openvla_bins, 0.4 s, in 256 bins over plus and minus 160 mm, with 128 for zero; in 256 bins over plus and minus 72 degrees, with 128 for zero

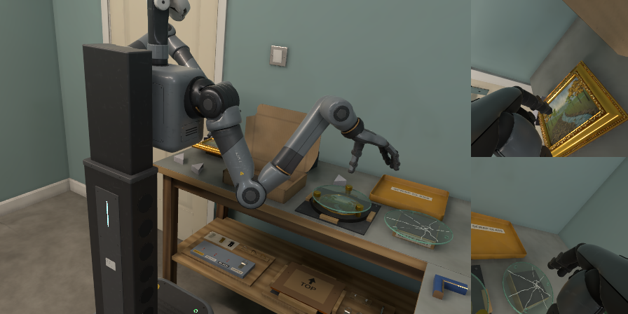R 404 26 1110, 14 91 38, 99 -17 4, 96, tips 17 -13 122, 29 106 123, 6 107 125, -18 107 121. L -88 -106 1603, -46 83 33, -31 20 -93, 66, tips 16 10 123, 29 -101 125, 6 -44 75, -13 -40 67. Base. Camera 622, 7 -93 -36

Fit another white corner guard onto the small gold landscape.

128 128 128 128 128 128 255 128 128 128 128 128 128 128 128 128 128 128 128 108 169 81 142 107 134 175 128 128 128 128 128 128 128 128 128 128 128 128 128 128 128
